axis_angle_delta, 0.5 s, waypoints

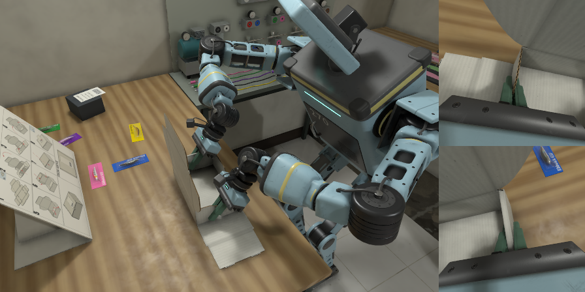R 584 -124 853, 61 -3 -79, -5 -100 0, 9. L 606 96 844, 60 -3 -80, -6 -100 0, 3. Base. Camera 826 596 1550, -34 -69 -63, -90 44 -1

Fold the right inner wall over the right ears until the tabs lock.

right position: 0.2 -0.2 -2.8; rotation: -0.44 0.33 -0.83 0.6; gripper: 0.7
left position: 0.0 0.0 -1.0; rotation: 0.08 0.58 -0.81 0.3; gripper: 0.0
base: 0.0 0.0 0.0
